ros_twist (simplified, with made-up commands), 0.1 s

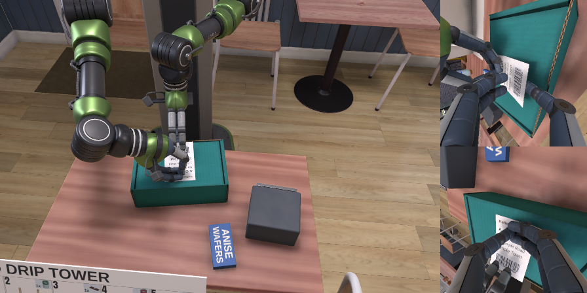R 576 -12 92, -10 41 -90, 21 -88 -43, 0, tips 0 -7 144, 12 0 144, -12 0 144. L 498 -8 112, 67 -1 -74, -74 0 -67, 24, tips 0 23 145, 12 -18 146, -12 -18 146. Base. Camera 1074 34 742, -66 8 -74, 9 100 2

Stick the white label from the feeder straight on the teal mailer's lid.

right_twist: {linear: {x: 0.000, y: 0.000, z: 0.000}, angular: {x: 0.00, y: 0.00, z: 0.00}}
right_gripper: {position: 0.000}
right_thumb: {thumb_x: 0.000, thumb_y: 0.000, thumb_z: 0.000}
right_index: {index_x: 0.000, index_y: 0.000, index_z: 0.000}
right_middle: {middle_x: 0.000, middle_y: 0.014, middle_z: -0.001}
left_twist: {linear: {x: -0.023, y: 0.000, z: -0.003}, angular: {x: 0.00, y: 0.00, z: 0.00}}
left_gripper: {position: 0.025}
left_thumb: {thumb_x: 0.000, thumb_y: -0.006, thumb_z: 0.011}
left_index: {index_x: 0.000, index_y: 0.000, index_z: 0.000}
left_middle: {middle_x: 0.000, middle_y: 0.000, middle_z: 0.000}
cmd_vel: {linear: {x: 0.000, y: 0.000}, angular: {z: 0.00}}
